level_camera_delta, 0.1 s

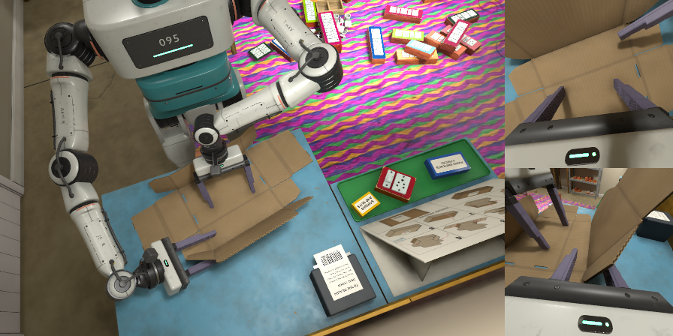R -175 876 207, 75 48 46, 51 2 -86, 56. L -144 900 360, 10 95 -30, -94 0 -33, 120. Base. Camera 917, -8 89 45, 100 9 0

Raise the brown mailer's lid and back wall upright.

R500502499500500500497 L500512498500502500501 B500500500
